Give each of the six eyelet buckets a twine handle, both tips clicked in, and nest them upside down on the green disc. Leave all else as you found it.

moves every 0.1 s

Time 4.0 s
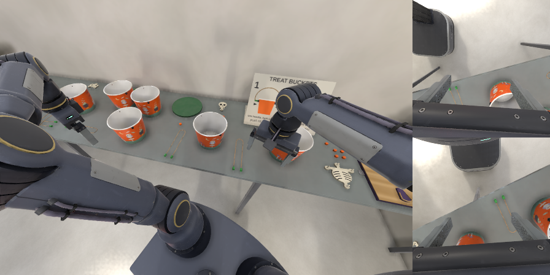C551 R553609318500600500417500556110e582538246 L394600333500600500417500556110e440536270 E534551

R501499499 L501499499
R500497499 L501497499
R500492499e500492500 L500491499e500492500
R500484498e500483500 L500483498e500483500
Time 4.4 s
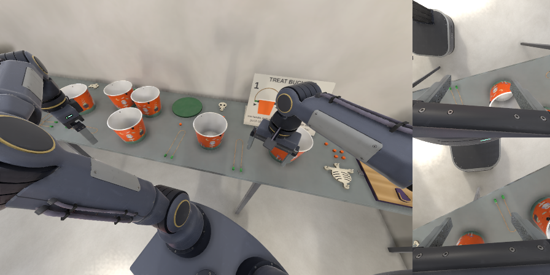C551 R553609318500600500417500556110e581539246 L394599333500600500417500556110e440537270 E534551

R501476498e500477499 L500476498e500477500
R501472498e500477499 L501472499e500478499
R501472499e500477499 L501472499e500478500
R500476499e500478500 L501476499e500478500
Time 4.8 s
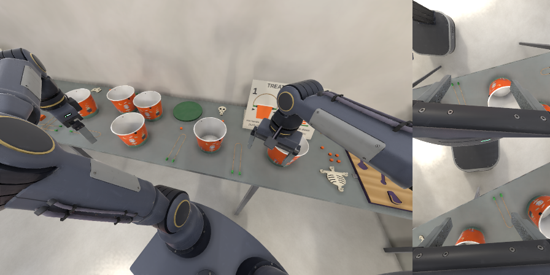C551 R553607318500600500417500556110e581539246 L394598333500600500417500556110e440537270 E534551

R501478499e500478500 L500477498e500478500
R501478499e500478500 L500477499e500478500
R501478499e500478500 L501478499e500478500
R500479499e500478500 L501479499e500478500
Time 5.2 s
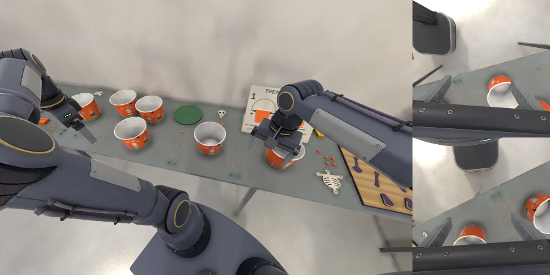C551 R553607318500600500417500556110e581539246 L394598333500600500417500556110e440537270 E534551

R500481499e500478501 L501481498e500478500
R500486499e501480501 L500485498e500480500
Le500489500
R501498498
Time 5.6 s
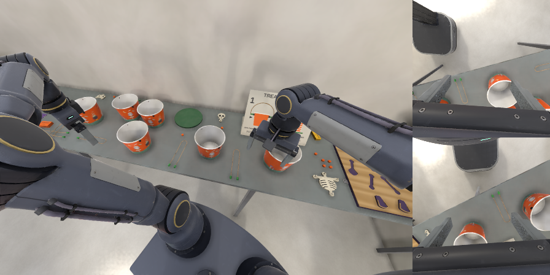C551 R553610318500600500417500556110e582538246 L394600333500600500417500556110e440536270 E534551

L501499499
hold
hold
E497500
E479502
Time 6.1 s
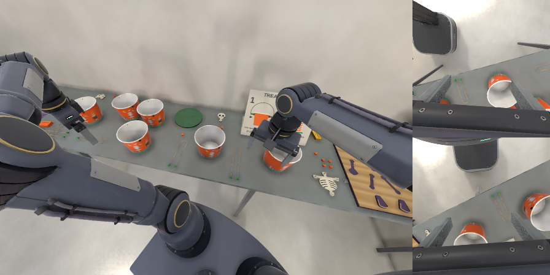C551 R553609318500600500417500556110e582538246 L394600333500600500417500556110e440536270 E534551

E448505
E416509
E393512
R501500499 E390512
